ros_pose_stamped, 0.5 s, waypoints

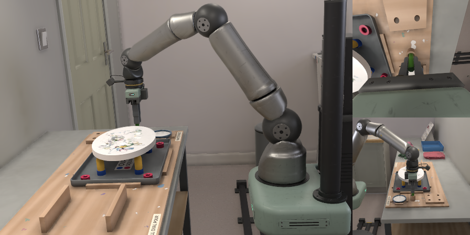R 524 -232 901, 0 0 -100, 0 -100 0, 13. Base. Camera 226 1272 1317, 10 -96 -26, -99 -8 -7
pose: {position: {x: 0.5242, y: -0.2320, z: 0.9011}, orientation: {x: -1.000, y: 0.002, z: 0.001, w: 0.000}}
gripper: {position: 0.0130}
base: {forward: 0.0000, left: 0.0000, turn_left: 0.000}

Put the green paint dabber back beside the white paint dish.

pose: {position: {x: 0.5242, y: -0.2320, z: 0.9001}, orientation: {x: -1.000, y: 0.002, z: 0.000, w: 0.000}}
gripper: {position: 0.0444}
base: {forward: 0.0000, left: 0.0003, turn_left: 0.000}
